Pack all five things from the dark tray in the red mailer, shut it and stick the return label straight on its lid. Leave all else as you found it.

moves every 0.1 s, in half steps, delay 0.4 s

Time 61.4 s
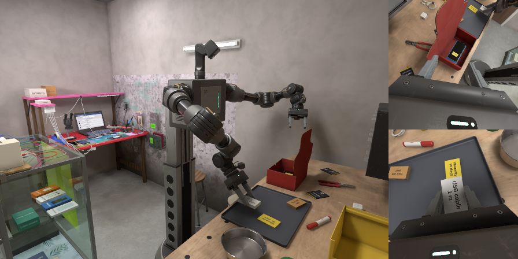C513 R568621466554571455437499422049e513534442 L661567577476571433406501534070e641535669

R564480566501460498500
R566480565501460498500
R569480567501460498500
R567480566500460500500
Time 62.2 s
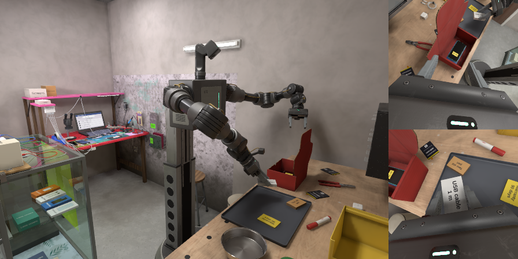C513 R596613493570571492489499401049e522531446 L662567577476571433406500534070e641535669

R560486565500460500500e545486528
R557488565500460500500e546488532
R554492563500460500500e548494539
R553496561500462500500
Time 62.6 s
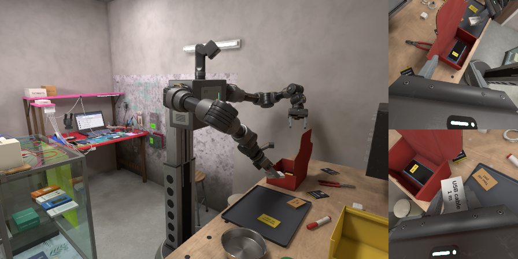C513 R607610505570571510514499401049e529528450 L661567577476571433406500534070e641535669

R551496560500462500500
R549500563500462500500
R549502563500462500500
R549516563500464500500
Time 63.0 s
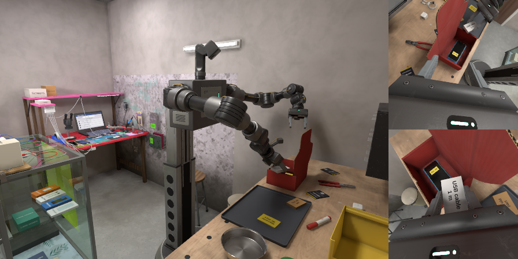C513 R621608521563571532545499411049e542525459 L662567577476571433406500534070e641534669

R548536560500468500500
R542564552500480500500
R534584540
R519580524501500498500
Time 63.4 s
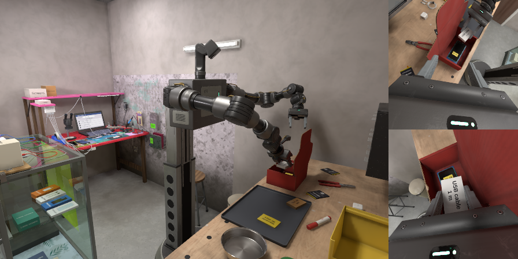C513 R631608534552571548568499427049e553527471 L662567577476571433406500534070e641534669

R508560509501502498513
R502532501
hold
R498502499
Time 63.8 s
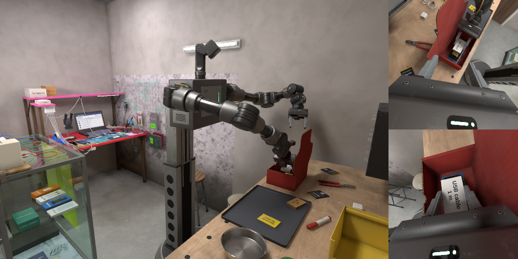C513 R639620544545571554577500436049e559537483 L662567578476571433406500534070e641534669

hold
hold
R492474491
R484446481
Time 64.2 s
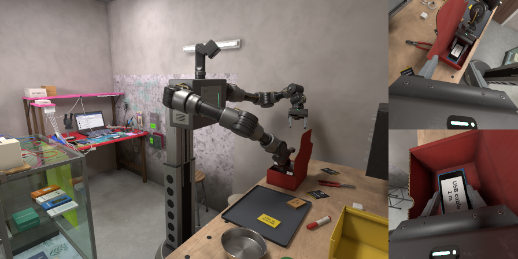C513 R640628546546570555577500436062e559544488 L662567577476571433406500534070e641534669

R474422469
R460416460500502500500e478422434
R444432446500506500500e459430422
R427456435500510500500
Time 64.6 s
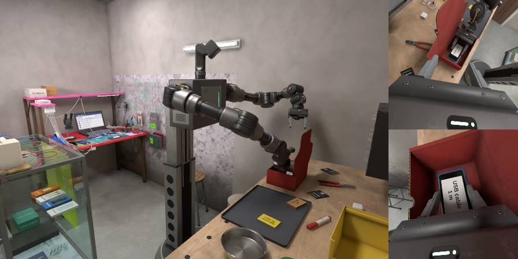C513 R639625544546570554576500436062e558539483 L662567578476571433406500534070e641534669

R418480427500512500500
R415492421502514501500
R423500418502514501500
R432506407500514500503
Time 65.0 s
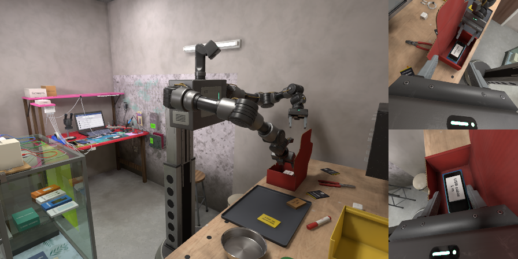C513 R630610535548571552574499433062e550526467 L662567578476570433406500534070e641534669

R451514400500514500500
R468520396502514501500
R490526392502512501500
R507530390500510500500
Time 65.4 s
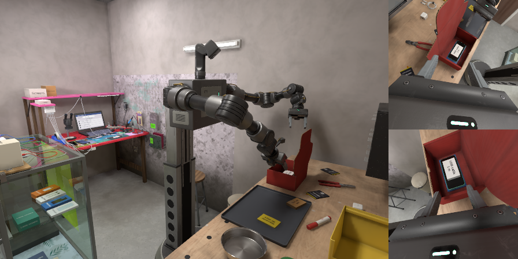C513 R615608520552570548568500427062e537524455 L661567577476571433406500534070e641535669

R519532389499510502500
R522532395499510502500
R522526410498508499503 L500500500
R515520431498506499500
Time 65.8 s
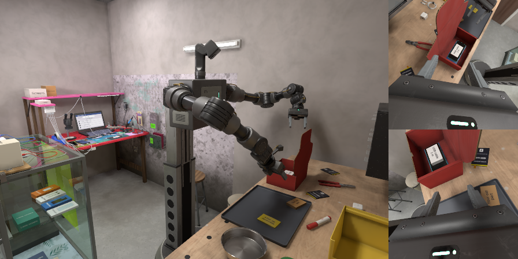C513 R609613495557570543560500420065e522527445 L661567577476571433406500534070e641535669

R509510462500504500500
hold
hold
hold
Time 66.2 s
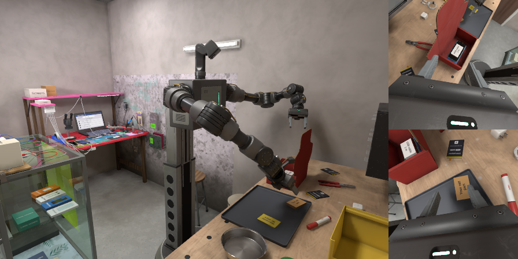C513 R613619475559571539555500416067e521531445 L662567577476571433406500534070e641535669

hold
hold
R515512510500500500497
R531526522500500500496
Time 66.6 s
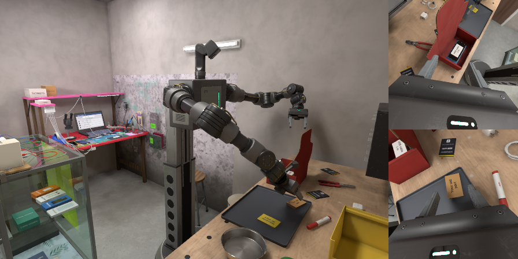C513 R614620472560571538554500416068e521532445 L662567577476571433406500534070e641535668

R546544532
R552552534
R536552526 L502500501
R516542512
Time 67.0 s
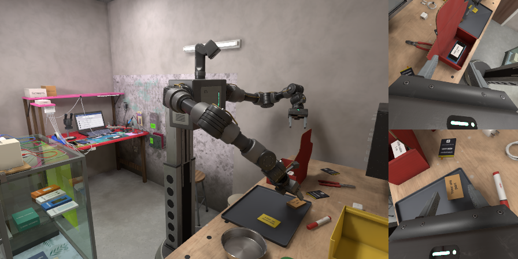C513 R616621473560571538554500416068e522532446 L661567577476571433406500534070e641535668

R500524500
hold
hold
R502500501500500500460
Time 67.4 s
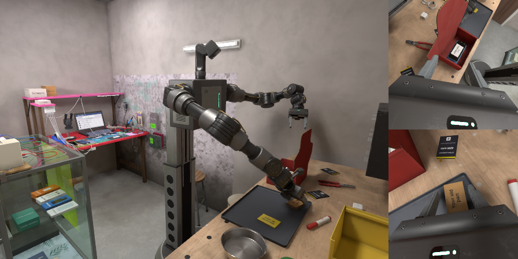C513 R624632479559571538554500416066e532542455 L662567578476571433406500534070e641535669

R503500503500500500460
R502500501500500500460
R498500499500500500490
R498500499500500500490
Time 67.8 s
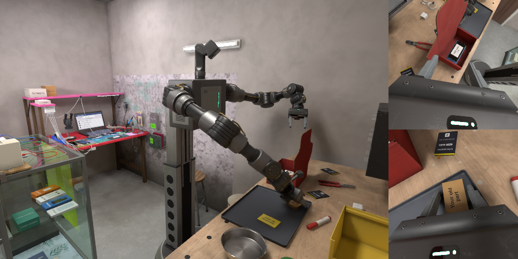C513 R624634479560571538554500416057e532544456 L661567577476571433406500534070e641534669

R498500499500500500490
R500500500
hold
hold
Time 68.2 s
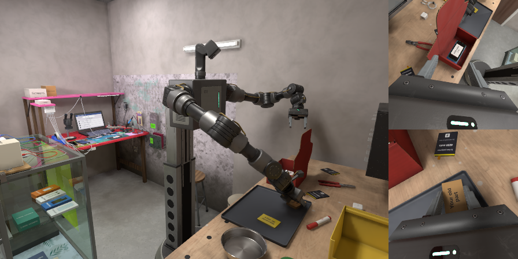C513 R624634479560571538554500416047e532544456 L662567577476571433406500534070e641534669

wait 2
R499476502
R498450506
R488430524500496500500
R474426549500492500500
R461434570500488500500e486438477
R458446583500486500500e492448485
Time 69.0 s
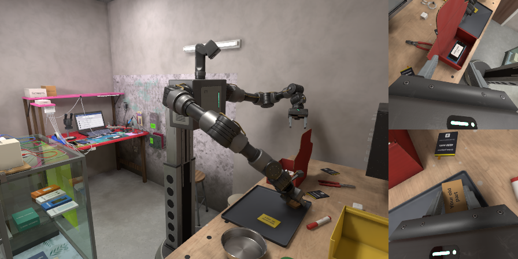C513 R624630479560571538554500416047e531540454 L662567577476571433406500534070e641534669

R462456594502484501500
R472460597502484501500
R493466600500484500500 L500500500
R517474599500484500500
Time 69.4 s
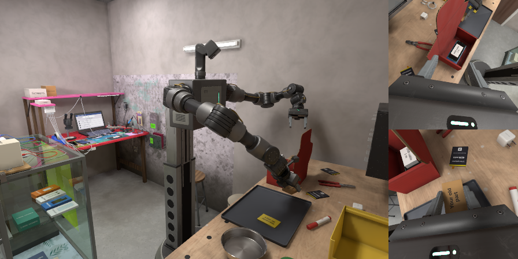C513 R619618488558571540557499418047e529531450 L662567577476571433406500534070e641534669

R541486596500486500500 L500500500
R558494589500488500500
R567500584500490500500
R570502581500490500500
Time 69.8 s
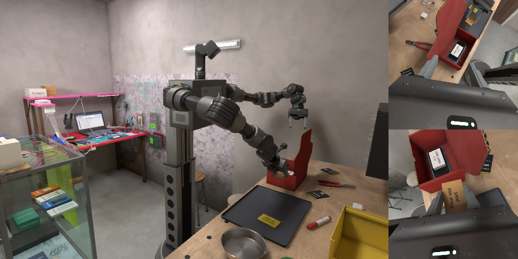C513 R614609508553571546566499425047e531524450 L662567577476571433406500534070e641535668

R568512577500492500500e568514580
R564528573500494500500 L499500502
R551552560500496500500
R539572547
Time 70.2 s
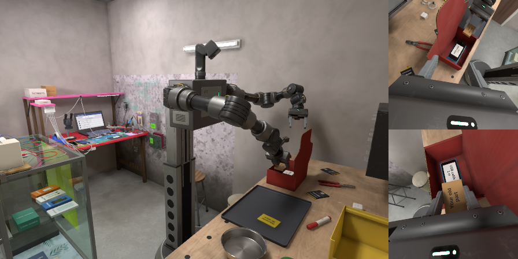C513 R626608529548571552573500432047e549526466 L662567577476571433406500534070e641535668

R523570525500500497500
R511552509500500497514
R501528498
hold
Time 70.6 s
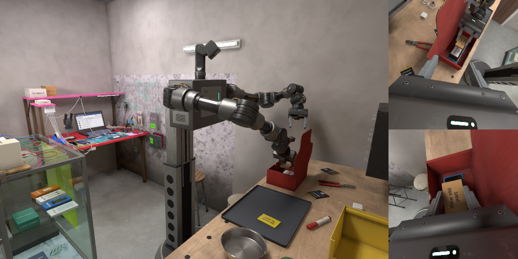C513 R637613543545571554576500436047e557531479 L662567578476571433406500534070e641535669

hold
hold
hold
R489480488
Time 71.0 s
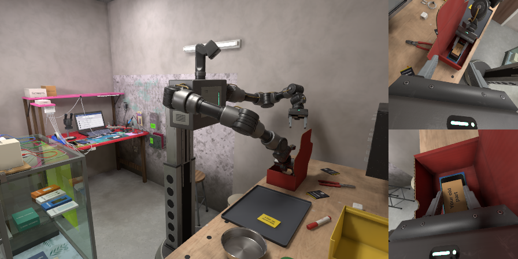C513 R640625546545571554577500436050e559541487 L662567577476571433406500534070e641535669

R478456476500502500500
R467432458500506500500
R460428452500510500500
R461442450500520500500
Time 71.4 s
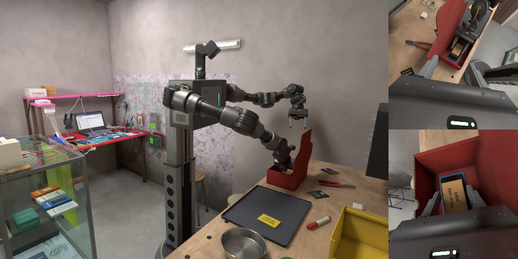C513 R640625546546571554577500436061e559541487 L662567578476571433406500534070e641535669

R467468456502530501500
R473486461502536501500
R479494466500538500500
R478498468500538500500
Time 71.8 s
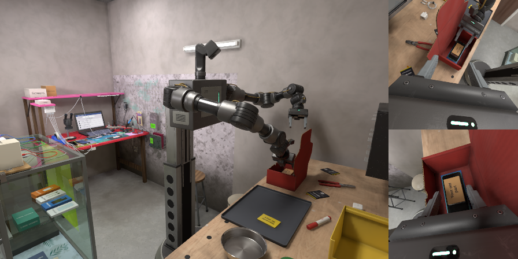C513 R634611537549571551573499431061e552529471 L662567577476571433406500534070e641535669

R476500466500536500500e483500483
R476500463500538500500 L498498499
R478500465500538500500
R479502460500538500500
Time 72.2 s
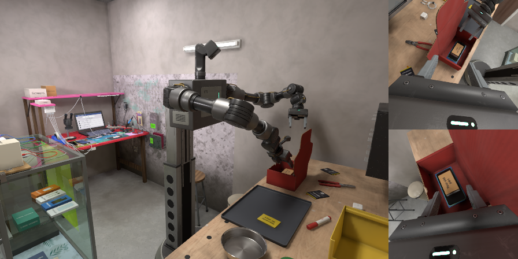C513 R629608530559571539555500417061e547528465 L662567578476571433406500534070e641535669

R481502457500536500497
R482504453500536500500
R486506449500538500495
R489510443499538502500
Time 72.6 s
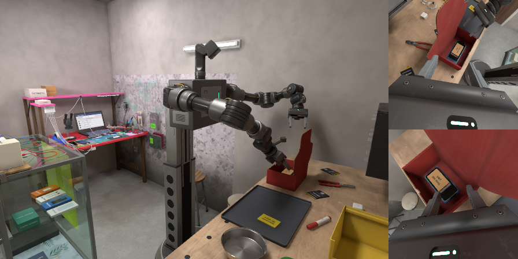C513 R624608522568571521530500405061e544529461 L661567577476571433406500534070e641535669

R491512437499538502500e502502501
R495514432500538500500e498508499
R498516429500538500495e499514504
R495516429499536502500 L500500500
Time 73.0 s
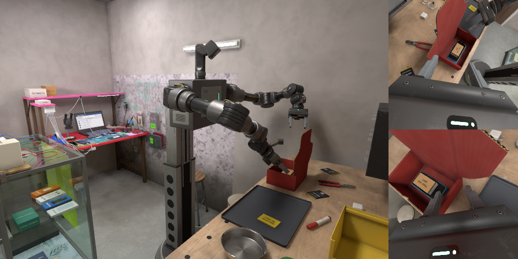C513 R620609511571570500500500400056e541531459 L662567577476571433406500534070e641535669

R496514428497538500500
R495516427498538499500
R496518428500538500495
R495516427499538502500
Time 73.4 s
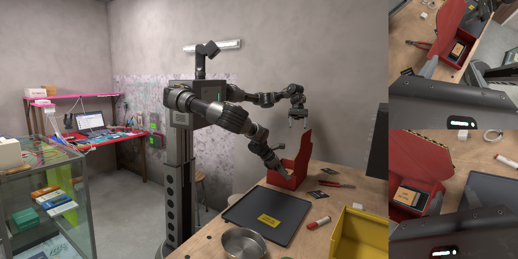C513 R619612497568571481473500404051e541533459 L662567577476571433406500534070e641535669

R493516431499538502497
R493516428500538500500
R493516431500536500500
R494514442500530500500
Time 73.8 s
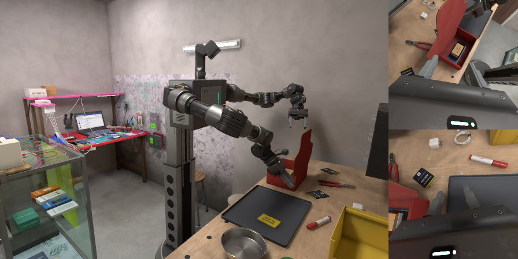C513 R619616482561571464448500414046e540538460 L662567577476571433406500534070e641535669

R495510456500524500500
R497504476498514499500
R499500492
hold
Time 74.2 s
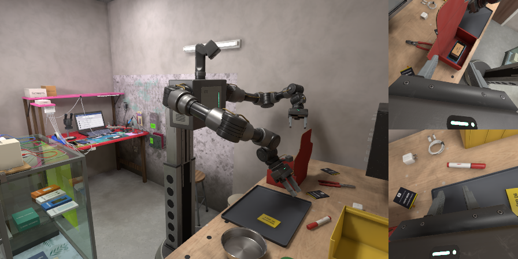C513 R618619468550571450430500429043e541542462 L662567577476571433406500534070e641535669

hold
R493500496500492500500
R485500490500482500506
R476500485500472500500
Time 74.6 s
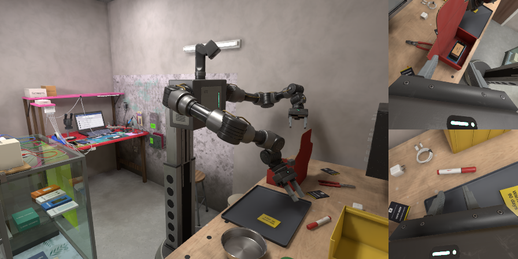C513 R617620462545570445422500437043e541544463 L662567577476571433406500534070e641535669

R470500482500466500510
R466500481502462501500
R466500481502462501504
R469500484500462500500e440464456
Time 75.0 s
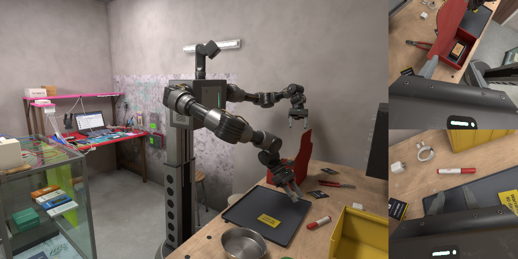C513 R615620461550570450430500429049e536541457 L662567578476571433406500534070e641535669

R466500484500462500505
R466498484501462498500e431484464
R465498483501462498504e421500466
R465500483500462500500e424502472
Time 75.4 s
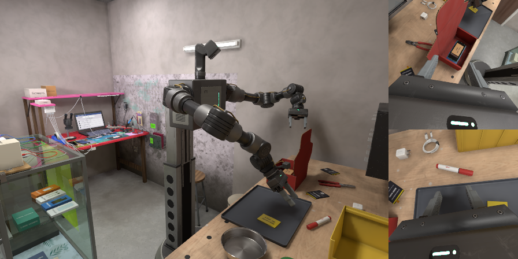C513 R609620457560571463448499415057e526535449 L662567577476571433406500534070e641535669

R465500483500462500505e432504478 L498500499
R466500484501462498500 L500500500
R466500484501462498504
R466498484500462500500e449496488
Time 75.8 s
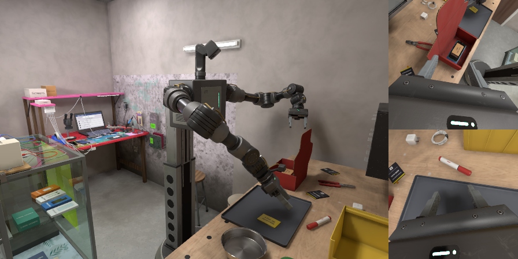C513 R602620454568571480473499404066e513531441 L662567577476571433406500534070e641535669

R463500481500462500505e453502491
R462502483500464500500
R462500483500464500504
R463498484500464500500e477496496
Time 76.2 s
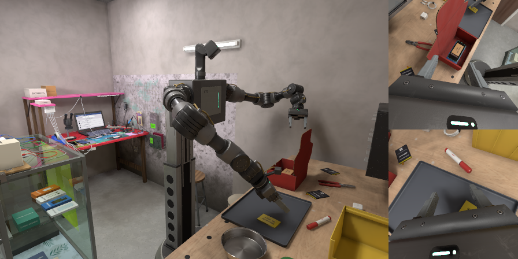C513 R594620450571571502504499400075e497531436 L662567577476571433406500534070e641535668

R462500483502462501505e479504497
R462502483502462501500e487498500
R462500483500464500504
R462498483500464500500
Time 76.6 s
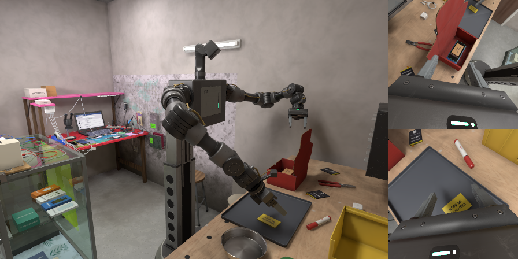C513 R587620447568571518526499404084e492530435 L661567577476571433406500534070e641535668

R462500486500464500500
R468500485500470500500
R475500489500476500500e507506501
R487500494
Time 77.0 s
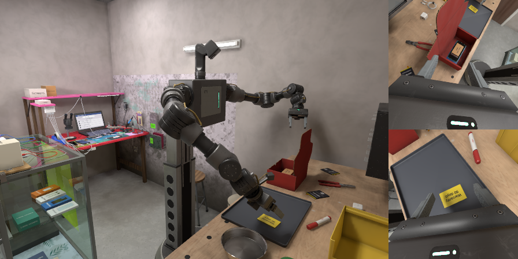C513 R578620442560571538554499416093e489529435 L662567577476571433406500534070e641535669

R496500499502496501503
hold
hold
R500500500
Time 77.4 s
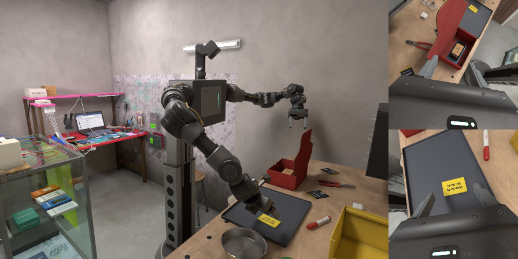C513 R573620440553571547568499426093e491529435 L662567577476571433406500534070e641535669

hold
hold
R511514509
R524528521
R539544531
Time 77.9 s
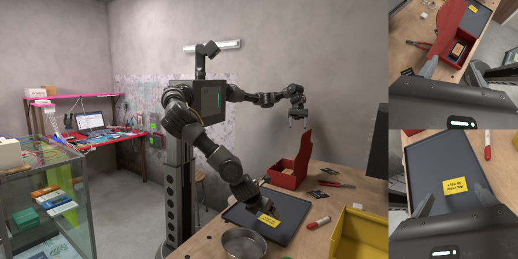C513 R573620440552571548568500427096e491529435 L662567577476571433406500534070e641535668

R544552532
R530552523
R512540510
R500522503
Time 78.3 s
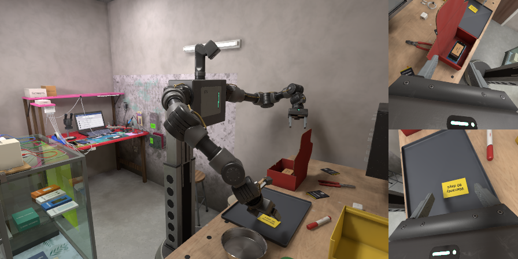C513 R577625444552571548568500427096e496533437 L661567577476571433406500534070e641535668

R497508500
R500500500
R500500500499500502460
R502500501499500502460
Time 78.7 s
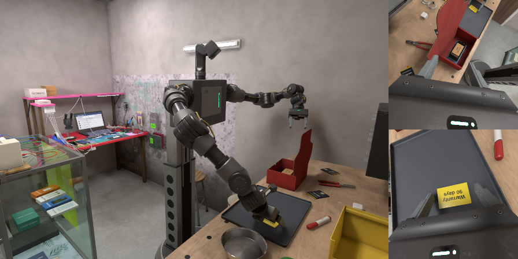C513 R581634447552571548568500427096e501540439 L662567577476571433406500534070e641535668

R500500500500500500460
R500500500500500500460
R498500499500500500460
R500500500500500500490
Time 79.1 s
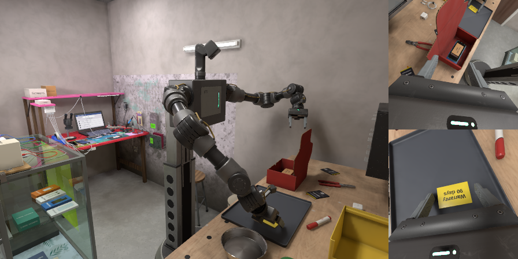C513 R581634447552571548568500427088e501540439 L662567577476571433406500534070e641535668

R500500500500500500490
R500500500500500500490
hold
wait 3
R500474503
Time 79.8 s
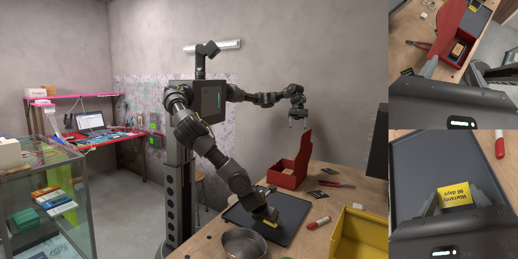C513 R581634447552571548568500427077e501540439 L662567577476571433406500534070e641535668

R503446508
R518434534500498500500
R532442564500496500500
R545456589
R548470597500496500500
R550476601501496498500
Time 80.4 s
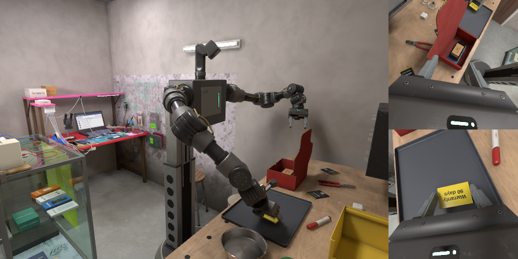C513 R582627448552571547568500427076e499536438 L662567577476571433406500534070e641535668

R549478600501496498500
R549478600e555492516
R549478600500496500500e560490520
R550478601
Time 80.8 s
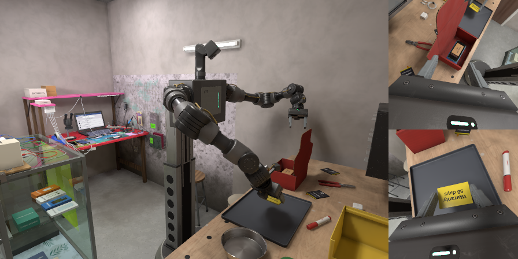C513 R592618469550571549570499429076e504530438 L662567577476571433406500534070e641535668

R550476601500496500500 L500500500
R550476601500496500500 L500500500
R550478598500496500500
R553482598
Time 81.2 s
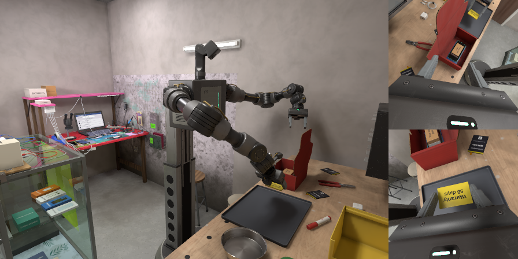C513 R602613491549571550572499430076e516529442 L662567577476571433406500534070e641535668

R558486595500496500500
R567490594
R572496588500496500500
R574502585500496500500e575506575
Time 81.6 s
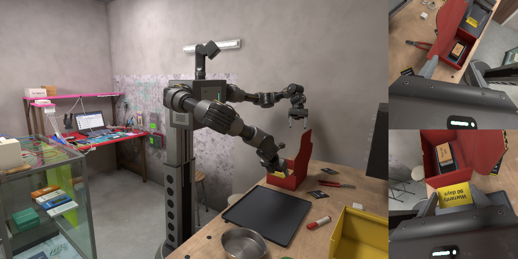C513 R613609512548571552574500432076e530530450 L662567577476571433406500534070e641535668

R574510582e576512584
R566536573498498499500e562532585
R554562560e549550581
R534564537
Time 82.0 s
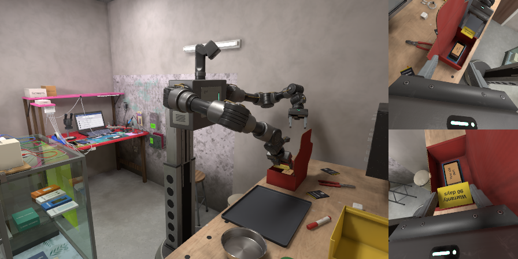C513 R625608529546571553576500435076e542531460 L662567577476571433406500534070e641535668

R515552516501500498512
R503530500
hold
hold
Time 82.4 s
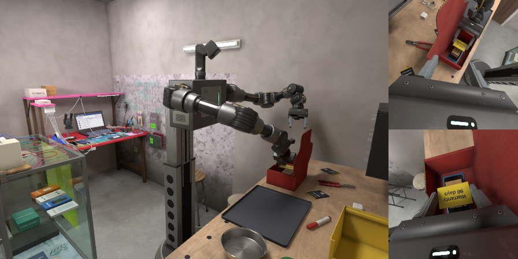C513 R639618545545571554577500436076e557539481 L662567578476571433406500534070e641535668

hold
R500500500
hold
hold
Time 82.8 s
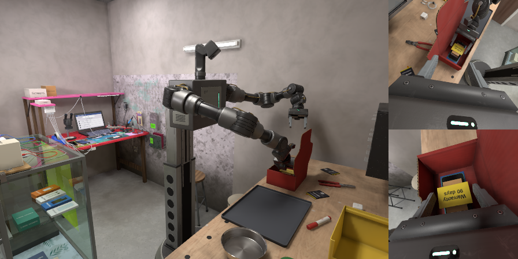C513 R639622545545571554577500436088e557542483 L662567577476571433406500534070e641535668

hold
R489478488 L496488480502502501500e509484484
R477454475500502500497 L496474459502506501500e517476462
R464432456 L493460431500512500500e527460438
R453426444 L491452416500514500500e527446428
